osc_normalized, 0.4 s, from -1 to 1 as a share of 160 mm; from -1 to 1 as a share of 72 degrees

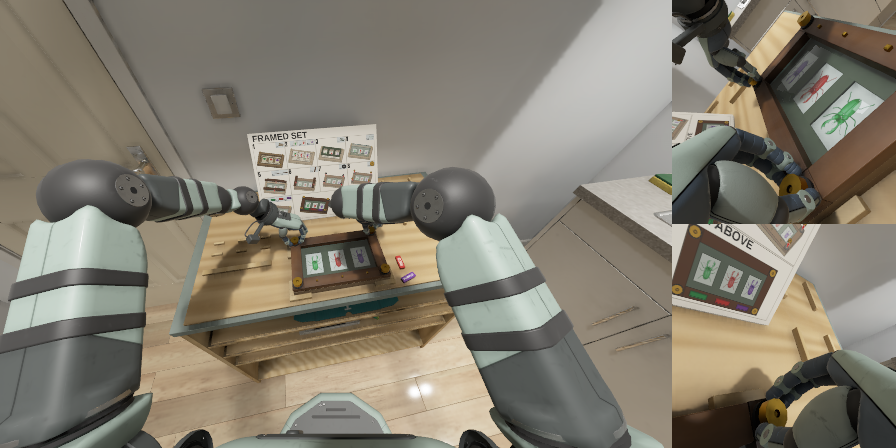R 607 -108 915, -1 0 -100, 74 -68 0, 19, tips 11 25 104, 21 54 105, 7 58 106, -8 34 49. L 563 128 911, -1 -1 -100, -30 95 -1, 17, tips 21 -26 104, 20 -54 105, 4 -57 105, -8 -35 49. Base. Head 0 47. Camera 136 1 1450, 68 0 -74, 0 -100 0

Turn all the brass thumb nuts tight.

[0.004, 0.000, 0.001, -0.002, 0.000, 0.104, 0.20, 0.001, -0.051, 0.002, -0.003, 0.063, 0.007, -0.002, 0.045, 0.002, 0.000, -0.004, 0.023, 0.002, 0.002, -0.003, 0.003, -0.003, 0.101, 0.25, -0.023, 0.043, 0.003, 0.001, -0.055, 0.003, 0.006, -0.048, 0.002, 0.000, 0.003, 0.020, 0.000, 0.000, 0.000, 0.000, 0.000]
